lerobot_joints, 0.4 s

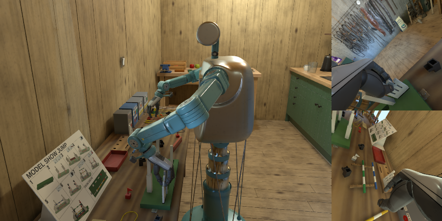R joints 46 67 -60 112 71 -45 -4, 441 -259 163, 0 0 -100, 71 71 0, 14, tips 15 27 124, 16 67 125, 6 44 74. L joints 66 74 -94 96 93 -95 -160, 261 460 110, -3 -2 -100, 100 -3 -3, 3, tips 15 -37 124, 21 -55 125, 4 -55 125. Torso joints 364. Base. Camera 119 1381 725, 13 -94 -30, -99 -14 -1
{"right_j1.pos": 46.2, "right_j2.pos": 66.7, "right_j3.pos": -59.9, "right_j4.pos": 112.0, "right_j5.pos": 70.5, "right_j6.pos": -45.1, "right_j7.pos": -4.5, "right_grip.pos": 14, "right_thumb_x.pos": 15.4, "right_thumb_y.pos": 26.7, "right_thumb_z.pos": 124.3, "right_index_x.pos": 15.8, "right_index_y.pos": 67.0, "right_index_z.pos": 124.9, "right_middle_x.pos": 6.4, "right_middle_y.pos": 43.5, "right_middle_z.pos": 74.0, "left_j1.pos": 65.9, "left_j2.pos": 74.4, "left_j3.pos": -94.0, "left_j4.pos": 96.4, "left_j5.pos": 93.0, "left_j6.pos": -94.9, "left_j7.pos": -159.8, "left_grip.pos": 3, "left_thumb_x.pos": 14.7, "left_thumb_y.pos": -37.0, "left_thumb_z.pos": 123.8, "left_index_x.pos": 20.9, "left_index_y.pos": -54.6, "left_index_z.pos": 125.1, "left_middle_x.pos": 4.2, "left_middle_y.pos": -54.7, "left_middle_z.pos": 125.4, "t1.pos": 364.3, "forward.pos": 0.0, "left.pos": 0.0, "turn_left.pos": 0.0}

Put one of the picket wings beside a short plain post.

{"right_j1.pos": 46.2, "right_j2.pos": 66.7, "right_j3.pos": -59.9, "right_j4.pos": 112.0, "right_j5.pos": 70.5, "right_j6.pos": -45.1, "right_j7.pos": -4.5, "right_grip.pos": 14, "right_thumb_x.pos": 15.6, "right_thumb_y.pos": 26.5, "right_thumb_z.pos": 124.3, "right_index_x.pos": 15.7, "right_index_y.pos": 66.7, "right_index_z.pos": 124.8, "right_middle_x.pos": 6.2, "right_middle_y.pos": 43.7, "right_middle_z.pos": 74.0, "left_j1.pos": 65.0, "left_j2.pos": 73.4, "left_j3.pos": -94.3, "left_j4.pos": 95.0, "left_j5.pos": 92.6, "left_j6.pos": -93.8, "left_j7.pos": -160.3, "left_grip.pos": 0, "left_thumb_x.pos": 16.0, "left_thumb_y.pos": -53.9, "left_thumb_z.pos": 117.8, "left_index_x.pos": 20.1, "left_index_y.pos": -43.3, "left_index_z.pos": 120.6, "left_middle_x.pos": 4.0, "left_middle_y.pos": -48.8, "left_middle_z.pos": 123.0, "t1.pos": 364.3, "forward.pos": 0.0, "left.pos": 0.0, "turn_left.pos": 0.0}
